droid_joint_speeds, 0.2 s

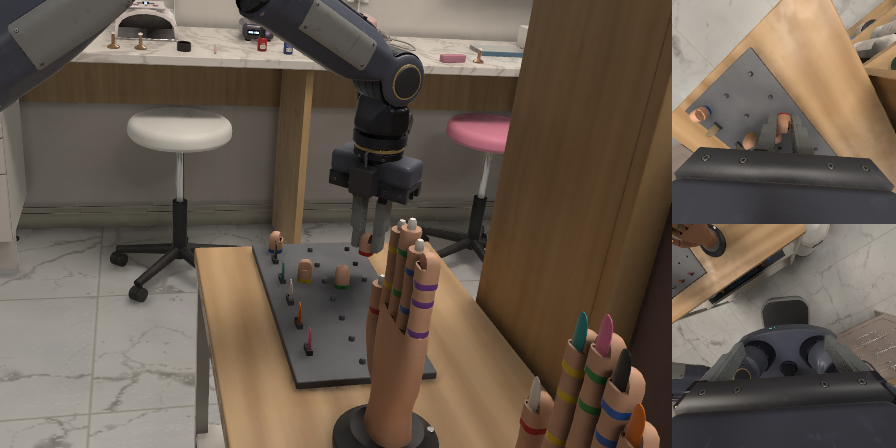R joints -39 15 22 78 -16 106 59, 287 -2 443, 0 0 -100, 0 -100 0, 110. L joints 27 46 -25 62 4 61 26, 471 578 64, 0 0 -100, 95 -33 0, 18. Torso joints 507. Camera 552 -333 493, -12 90 -41, 98 18 9

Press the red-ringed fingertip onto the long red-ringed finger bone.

[0.00, 0.00, 0.00, 0.00, 0.00, 0.00, 0.00, 0.00, -0.24, -0.38, 0.19, 0.29, -0.34, 0.11, -0.90, 1.00, 0.000]
